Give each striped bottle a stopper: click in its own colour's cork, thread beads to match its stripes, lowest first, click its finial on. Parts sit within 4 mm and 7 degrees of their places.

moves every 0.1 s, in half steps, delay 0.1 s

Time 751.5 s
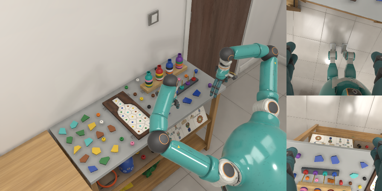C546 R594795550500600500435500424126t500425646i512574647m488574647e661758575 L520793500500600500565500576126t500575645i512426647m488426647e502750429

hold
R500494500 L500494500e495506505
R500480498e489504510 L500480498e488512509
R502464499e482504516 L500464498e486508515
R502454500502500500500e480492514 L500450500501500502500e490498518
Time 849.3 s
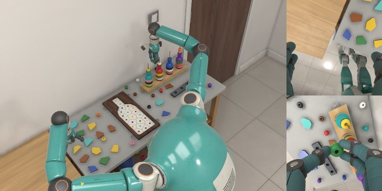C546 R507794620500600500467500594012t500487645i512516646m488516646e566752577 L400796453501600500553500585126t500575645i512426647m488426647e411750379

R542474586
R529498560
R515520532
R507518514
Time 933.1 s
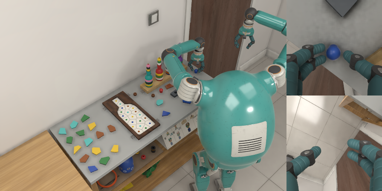C546 R649796644500600500406500535045t500468645i512530646m488531646e712753606 L581852654499600500402500517027t500523645i512478646m488480646e526780605

Lt500496500i500504500m500505500
Lt500496500i500504500m500505500
Lt500496500i500504500m500505500
Lt500501500i500504500m500500499
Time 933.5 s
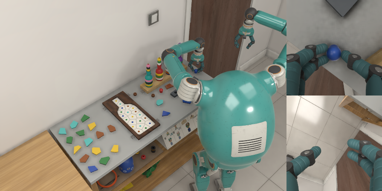C546 R649796644500600500406500535045t500468645i512530646m488531646e712753606 L581852654500600500402500517020t500520645i512482646m488483647e526780605

Li500504500m500499499
Lt500494498i500503499m500505498
Lt500487496i500506498m500510498
Lt500489497i500504498m500508498
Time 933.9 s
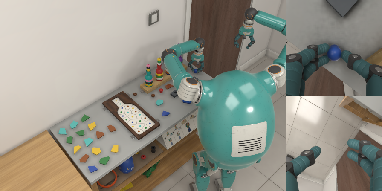C546 R649796644500600500406500535045t500468645i512530646m488531646e712753606 L581852654500600500402500517018t500520645i512484647m488485646e526780605

L500496500t500490497i500506498m500508498
L500492500t500489496i500507497m500509497
L500474500i500508497
L500454500m500510497
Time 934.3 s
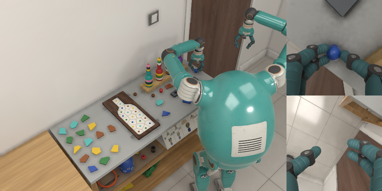C546 R649796644500600500406500535045t500468645i512530646m488531646e712753606 L581850654500600500402500517017t500518645i512484646m488485647e526778605

L498428500
L496410499
L488402497500498500500
L481402495
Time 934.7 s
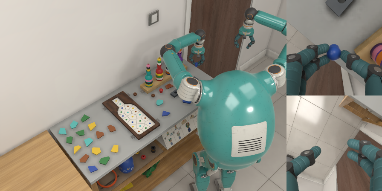C546 R650796644500600500406500535045t500468645i512530646m488531646e712753606 L579831654500600500401499517017t500518645i512484646m488485647e523769604

L470404497500496500500
L460410497498496500500
L448416494498494500500
L438422494500494500500
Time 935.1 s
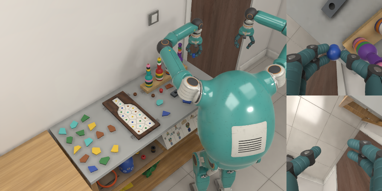C546 R650796644500600500406500535045t500468645i512530646m488531646e712753606 L571811653500600500401500513017t500518645i512484646m488485647e517758601

L430432494500492500500
L422440492500492500500
L414450492500492500500
L410456491500490500500
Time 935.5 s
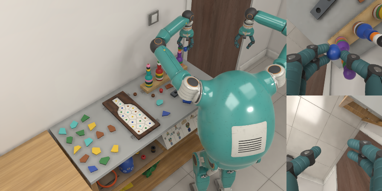C546 R650796644500600500406500535045t500468645i512530646m488531646e712753606 L553797652500600500400500508017t500518645i512484646m488485647e506752594

L410464491498490501500
L414472492498492501500
L431480494500494500500
L452486495500494500500
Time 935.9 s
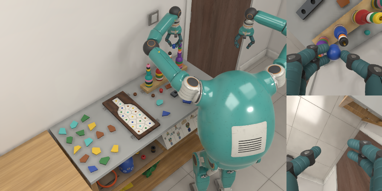C546 R649796644500600500406500535045t500468645i512530646m488531646e712753606 L537791650500600500400500502017t500518645i512484646m488485647e500750589

L476494498
L494498501
hold
hold
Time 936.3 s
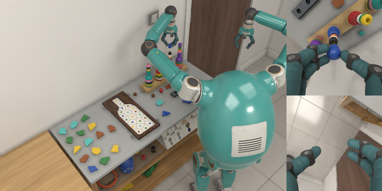C546 R650796644500600500406500535045t500468645i512530646m488531646e712753606 L532790650500600500400500500017t500518645i512484646m488485647e497750586

L502514500502500500500t500487495i500509497m500512495e497498497
L501528502t500483493i500512495m500515493
L501532502i500513495m500516493
L501528502t500482492
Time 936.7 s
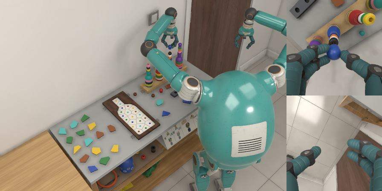C546 R649796644500600500406500535045t500468645i512530646m488531646e712754606 L532795650500600500400500500016t500518645i512484646m488486646e496751586

L500524502
L500520500502500500500i500512496
L500518500t500482493
L500516500
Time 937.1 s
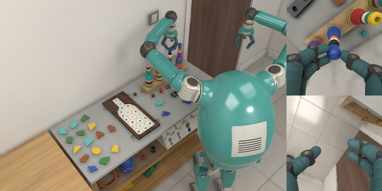C546 R649796644500600500406500535045t500468645i512530646m488531646e712753606 L532799650500600501400500500016t500518645i512484646m488486646e495753586

L500516500
L500514500
L500518500t500480491i500514494m500517492
L500524502t500477490i500516494m500519492
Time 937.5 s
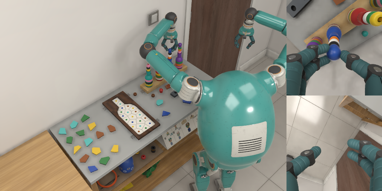C546 R650796643500600500406500535045t500468645i512530646m488531646e712753606 L532801650500600502400500500015t500518645i512484646m488486646e494753585

L500528502t500475488i500518493m500521491
L500530500i500518493m500519492
L500530500
Lt500475488
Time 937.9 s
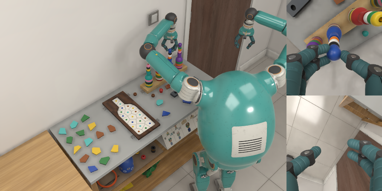C546 R650796643500600500406500535045t500468645i512530646m488531646e712753606 L532801650500600503400500500015t500518645i512485645m488487646e494754585

L500524502
L500516502
L500506502
L500498500
L500490500
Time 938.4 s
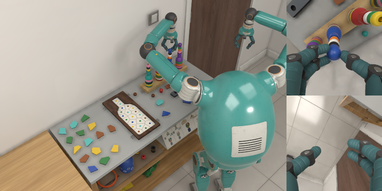C546 R650796644500600500406500535045t500468645i512530646m488531646e712754606 L532801650500600501400500500015t500518645i512485646m488486646e494754586

L500484500
Lt500477489i500517493m500518492
Lt500479491i500516494m500517493
L500498500t500482493i500513495m500514495
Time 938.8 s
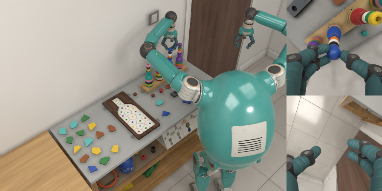C546 R649796644500600500406500535045t500468645i512530646m488531646e712753606 L532799650500600501400500500015t500518645i512484646m488486646e495753586

Lt500480491i500515494m500516493
Lt500482492i500513495m500514494
L500504500t500479491i500515494m500517493
L500508500t500477489i500517493m500518492
L500510500t500478490i500516494m500517493
L500508500t500477489i500517493m500518492
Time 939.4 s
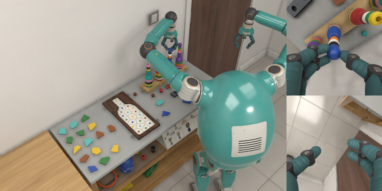C546 R650796644500600500406500535045t500468645i512530646m488531646e712753606 L532800650500600501400500500015t500518645i512484646m488486646e495753586

Lt500475488i500519492m500520491
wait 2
L500502500t500487495i500510496m500511496
Lt500501500i500501500m500501500
Lt500502500i500499500m500499500
L500498500t500502500i500497500m500497500
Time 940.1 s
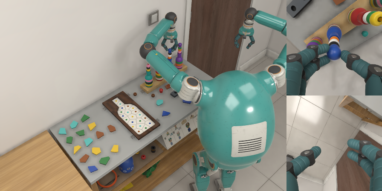C546 R650796644500600500406500535045t500468645i512530646m488531646e712753606 L532801650500600501400500500018t500520645i512484646m488485646e494754586

L498478500t500502500i500496500m500496500
L490456500t500507500i500491500m500489500
L461446499500494500500t500511500i500488500m500486500
L429452498502488500500t500509500
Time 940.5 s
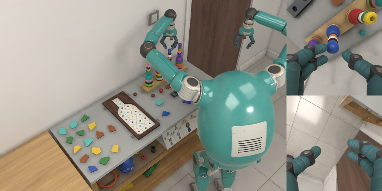C546 R650796644500600500406500535045t500468645i512530646m488531646e712753606 L529793650500600501400500498033t500527645i512476646m488476646e494751585

L406470497504486499500
L396490496504484501500
L400518497504484501500
L412544498504488501500
